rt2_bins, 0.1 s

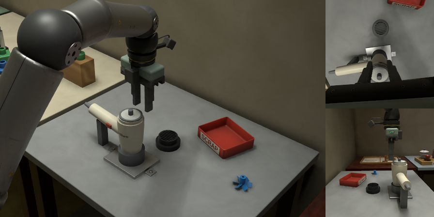R 581 79 172, 0 0 -100, -4 -100 0, 34. Camera -128 -620 804, 63 56 -55, 67 -74 2

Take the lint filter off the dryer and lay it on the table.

0 120 129 133 128 127 129 176
